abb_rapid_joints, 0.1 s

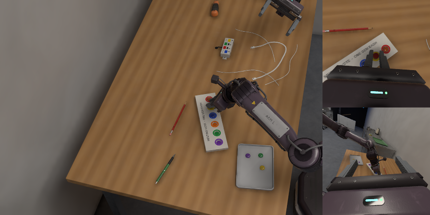R joints -19 72 27 122 -30 41 -134, 463 -197 311, 36 93 -7, 85 -29 43, 110. L joints 63 18 -68 73 -49 -40 -87, 674 -9 40, 59 -23 -78, -36 -93 0, 17. Torso joints 664. Camera 499 995 1360, 22 -57 -79, -97 -22 -11
T_ROB_R: MoveAbsJ [-19.2,71.8,27.4,121.6,-30.5,41.1,-134.2], vmax, fine, tool0;
T_ROB_R: g_MoveTo 110.0;
T_ROB_L: MoveAbsJ [62.9,18.0,-67.6,73.1,-48.9,-40.4,-87.0], vmax, fine, tool0;
T_ROB_L: g_MoveTo 16.9;
Set_torso [663.9];

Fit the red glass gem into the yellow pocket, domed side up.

T_ROB_L: MoveAbsJ [62.5,18.0,-68.3,72.7,-47.6,-40.0,-87.6], vmax, fine, tool0;
T_ROB_L: g_MoveTo 13.7;
